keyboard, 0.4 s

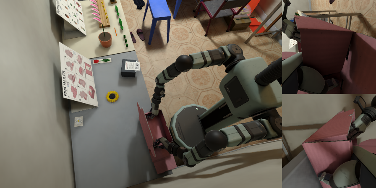R 109 1136 348, -51 85 -16, 25 -3 -97, 5, tips 14 31 104, 17 47 105, 3 49 104, -10 49 102. L 151 1134 136, -64 74 -21, 27 -4 -96, 0, tips 12 -32 104, 16 -43 106, 4 -42 104, -10 -39 101. Base. Camera 1161, 4 91 41, 100 -4 0

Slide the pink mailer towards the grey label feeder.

R> f7 k3 q1 j6 x5 thumb -1 -1 1 index 1 2 1 ring 0 1 1 L> d1 r1 index 0 2 -1 ring 0 -2 0
